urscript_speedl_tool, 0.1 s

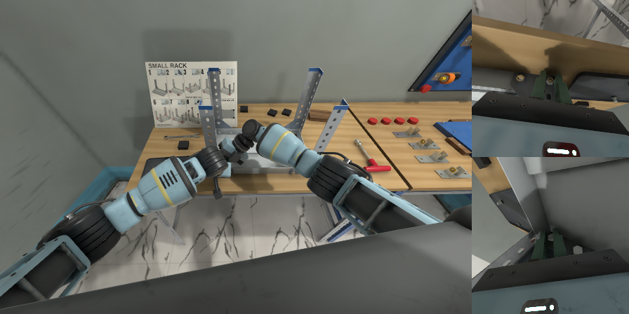R -75 552 431, -68 69 -24, 71 70 0, 12. L -80 555 395, -7 90 43, -100 -8 0, 18. Base. Head -10 49. Camera 576, 0 75 66, 100 0 0

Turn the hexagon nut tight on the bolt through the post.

speedl(in_tool([0.000, 0.000, 0.000, 0.00, 0.00, 0.00]), a=5) # right
rq_move(255) # right
speedl(in_tool([-0.006, 0.015, -0.012, 1.52, -0.01, -0.73]), a=5) # left
rq_move(213) # left
set_base([0.000, 0.000, 0.00])
set_head([0.00, 0.00])
